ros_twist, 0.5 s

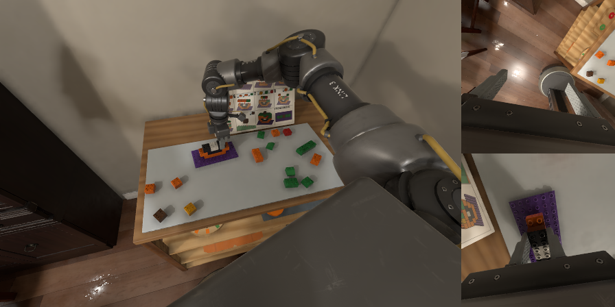R 583 -261 73, 0 -1 -100, -98 20 0, 31. L 495 405 376, 0 0 -100, 0 -100 0, 110. Base. Head -30 50. Camera 117 -39 618, 56 -32 -77, -50 -87 0

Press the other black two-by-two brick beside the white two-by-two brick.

right_twist: {linear: {x: 0.000, y: -0.002, z: -0.006}, angular: {x: 0.00, y: 0.00, z: 0.00}}
right_gripper: {position: 0.000}
left_twist: {linear: {x: 0.000, y: 0.000, z: 0.000}, angular: {x: 0.00, y: 0.00, z: 0.00}}
left_gripper: {position: 0.110}
cmd_vel: {linear: {x: 0.000, y: 0.000}, angular: {z: 0.000}}
head: {pan: 0.00, tilt: 0.00}
